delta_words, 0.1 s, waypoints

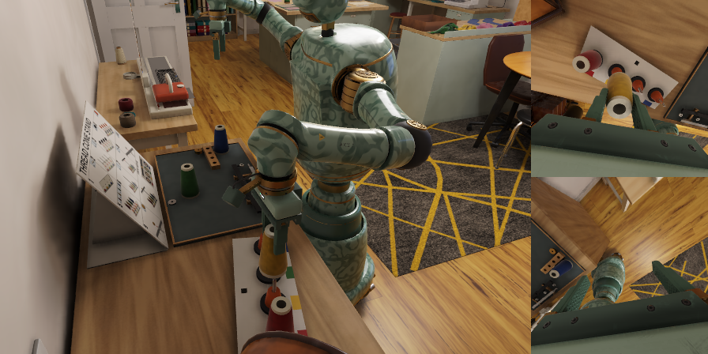R -175 371 1473, 0 100 0, 8 0 100, 110. L 19 469 513, -1 100 0, -40 -1 92, 40. Base. Camera 666, 0 54 84, 100 -1 0

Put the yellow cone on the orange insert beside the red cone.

R right 0 L right 4 down 6 near 8 tipaway 0 close 10 B500500500
